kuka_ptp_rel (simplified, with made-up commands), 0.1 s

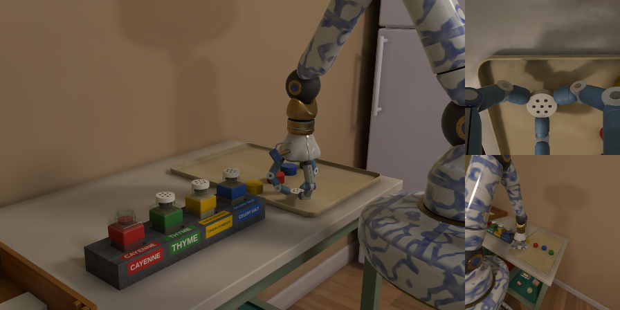R joints -10 22 -3 130 2 28 35, 404 43 23, 1 0 -100, 87 -49 1, 31, tips 0 -24 132, 20 11 132, -20 11 132. Torso joints 522. Base. Camera -204 930 444, 64 -71 -29, -74 -67 0

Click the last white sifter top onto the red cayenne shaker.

PTP_REL {A1 -0.94, A2 -2.10, A3 0.40, A4 0.68, A5 -0.24, A6 0.91, A7 0.27}
GRIP(15.9)
